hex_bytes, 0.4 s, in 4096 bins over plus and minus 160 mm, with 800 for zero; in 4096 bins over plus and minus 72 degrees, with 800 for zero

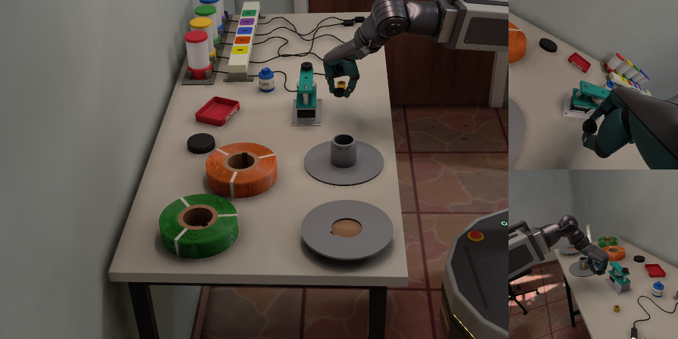R 141 875 1560, -1 100 -1, -81 -1 58, 5, tips 14 29 122, 16 65 123, 7 32 71, -8 29 64, -17 31 57. Base. Camera 954, -4 57 82, 100 6 0

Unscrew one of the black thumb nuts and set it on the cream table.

7C07B68E37FF7F58F3FFF800800800800800800800800800800800800800800800800800800
